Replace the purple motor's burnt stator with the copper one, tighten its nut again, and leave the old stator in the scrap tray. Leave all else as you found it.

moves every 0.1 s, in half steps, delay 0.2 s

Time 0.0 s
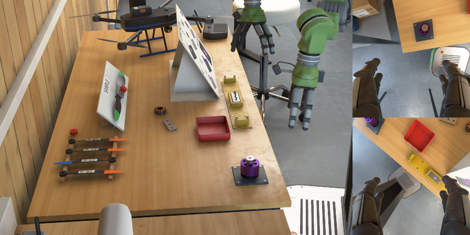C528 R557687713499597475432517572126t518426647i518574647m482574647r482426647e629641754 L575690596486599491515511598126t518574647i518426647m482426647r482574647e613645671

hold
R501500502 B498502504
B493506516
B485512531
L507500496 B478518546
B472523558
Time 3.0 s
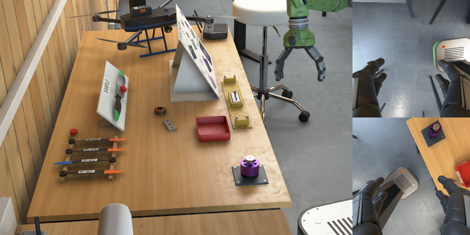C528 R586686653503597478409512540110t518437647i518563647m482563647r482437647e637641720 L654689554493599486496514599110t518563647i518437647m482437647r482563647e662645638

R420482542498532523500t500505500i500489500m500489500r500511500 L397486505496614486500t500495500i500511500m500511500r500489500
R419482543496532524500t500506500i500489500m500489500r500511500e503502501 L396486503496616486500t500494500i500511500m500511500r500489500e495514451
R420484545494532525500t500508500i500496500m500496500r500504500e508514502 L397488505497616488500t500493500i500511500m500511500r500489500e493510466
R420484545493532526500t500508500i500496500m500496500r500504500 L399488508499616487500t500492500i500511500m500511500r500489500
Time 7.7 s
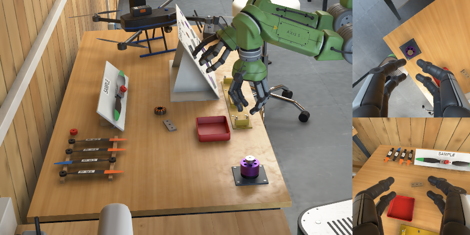C528 R513688692424562481476500597071t518457647i518543647m482543647r482457647e635665717 L543690610500600500414500551021t518518647i518482647m482482647r482518647e617647618

R503544501e497546499 L502544499e497546499
R501542502e497546499 L502542499e497544499
R502542499e497544499 L503542501e499544498
R502542499e497544499 L503540501e498542501
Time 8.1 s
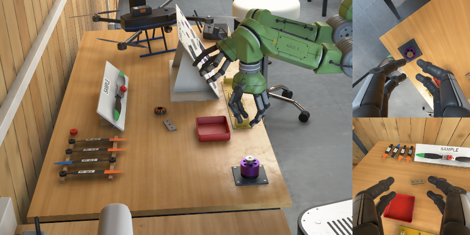C528 R513698692424562481476500597071t518457647i518543647m482543647r482457647e635674717 L543700610500600500414500551021t518518647i518482647m482482647r482518647e617657618

R503544501e500544500 L503544501e500544500
R503542501e500544500 L502544499e497544499
R503542501e497544499 L500542500e497544499
R502542499e497544499 L500542500e497544499
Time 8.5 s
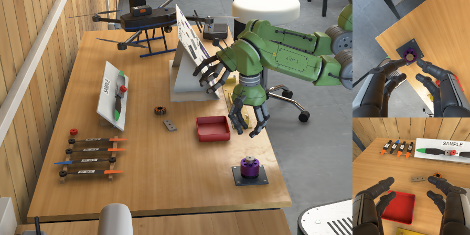C528 R513707692424562481476500597071t518457647i518543647m482543647r482457647e635684717 L543710610500600500414500551021t518518647i518482647m482482647r482518647e617667618

R500542500e497544499 L503542501e500544500
R502538499e497544499 L503536501e500540500
R503526501e497540499 L503526501e497534499
R503514501e497526499 L503516501
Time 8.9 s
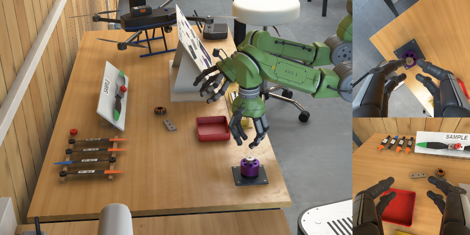C528 R513717692424562481476500597071t518457647i518543647m482543647r482457647e635693717 L543719610500600500414500551021t518518647i518482647m482482647r482518647e617676618

hold
hold
L504508500500506500500
L506518499500514500500
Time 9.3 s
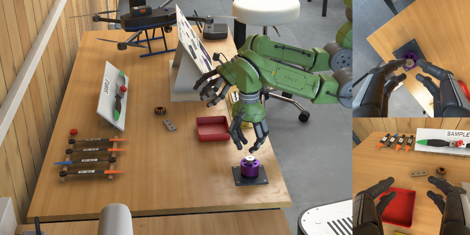C528 R513719692424562481476500597071t518457647i518543647m482543647r482457647e635699717 L543722611500600500414500551021t518518647i518482647m482482647r482518647e617681618

L509530499500522500500
L509538499501524502500
L507538500501518502500
L506534501500510500500
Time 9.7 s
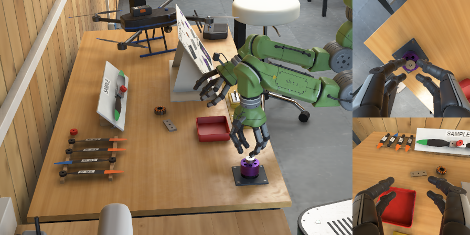C528 R513719692424562481476500597071t518457647i518543647m482543647r482457647e635699717 L544726610500600500420500560021t518518647i518482647m482482647r482518647e618683618

L503526501
L503518501
hold
L502502499
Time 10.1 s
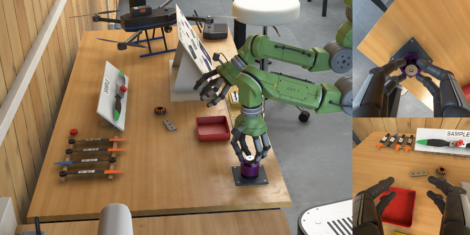C528 R513719692424562481476500597071t518457647i518543647m482543647r482457647e635699717 L545733610500600500424500566021t518518647i518482647m482482647r482518647e619687618

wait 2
Lt500497500i500503500m500503500r500497500
Lt500495500i500505500m500505500r500495500
Lt500495500i500505500m500505500r500495500
Lt500495500i500505500m500505500r500495500
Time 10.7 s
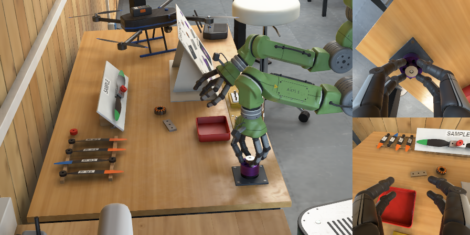C528 R513719692424562481476500597071t518457647i518543647m482543647r482457647e635699717 L545734610500600500424500565020t518518647i518482647m482482647r482518647e620688618

Lt500495500i500505500m500506500r500495500
Lt500495500i500505500m500505500r500495500
Lt500495500i500506500m500506500r500494500
Lt500495500i500506500m500506500r500494500
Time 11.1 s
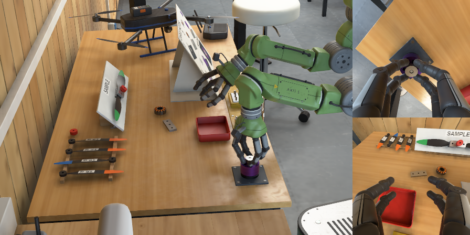C528 R513719692424562481476500597071t518457647i518543647m482543647r482457647e635699717 L545734610500600500424500565007t518511647i518488647m482488647r482512647e620688618

Lt500496499i500505498m500506498r500494498
Lt500489494i500516492m500516492r500484492
Lt500482491i500525486m500525486r500475486
Lt500481490i500527485m500526485r500474485
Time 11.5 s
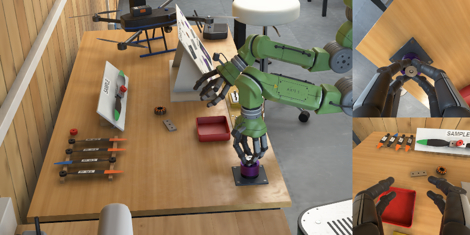C528 R513719692424562481476500597071t518457647i518543647m482543647r482457647e635699717 L545734610500600500424500565000t519507647i518493647m482493647r482507647e620688618

L501496502501494502500i500523486m500523486r500477486
L503498501501464502500t499487493i500520489m500520489r500481489
L503500501500428500500t498489495i500517491m500516491r500484492
L503500501500400500500m500517491
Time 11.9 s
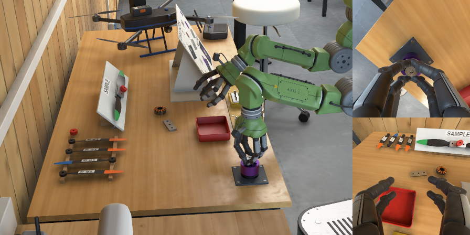C528 R513719692424562481476500597071t518457647i518543647m482543647r482457647e635699717 L545734610500600500423500564000t520503645i518497646m482497646r482503645e620688618

L502500499500386500500t498488494i500518490m500518490r500483491
L502500499500382500500t499485492i500521488m500521488r500480489
L503500501500380500500t499483490i500523486m500523486r500478486
L503500501500380500500i500524486m500525485r500477486
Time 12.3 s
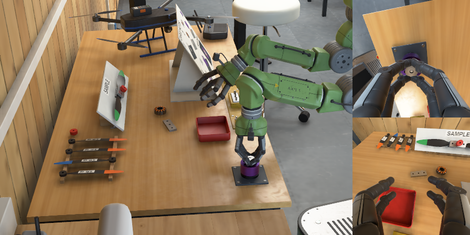C528 R513719692424562481476500597071t518457647i518543647m482543647r482457647e635699717 L545734610500600500400500504000t520504646i518497646m482497646r482502646e620686618

L503500501500380500500
L503500501500380500500
L504500500501378502500
L504500500501380502500
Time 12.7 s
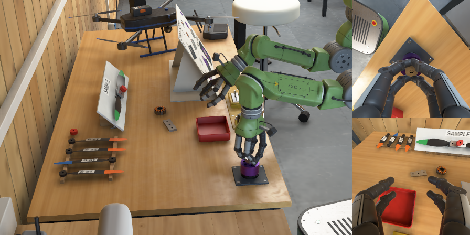C528 R513719692424562481476500597071t518457647i518543647m482543647r482457647e635699717 L545734611500600500433500426000t520504646i518497646m482497646r482502645e621682618

L504500500502380499500
L504500500502380499500e497488499
L504500500500380500500
L503500501500380500500
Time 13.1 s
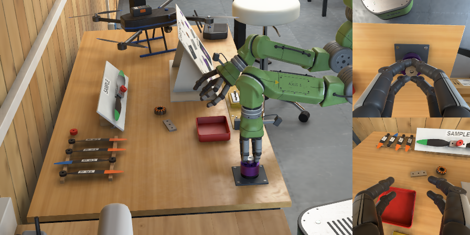C528 R513719692424562481476500597071t518457647i518543647m482543647r482457647e635699717 L545734611499600500515500401000t520504646i518497646m482496646r482502645e622679618

L504500502502380499500
L504500502501380502500i500524485
L504500502501380502500
L504500502500380500500
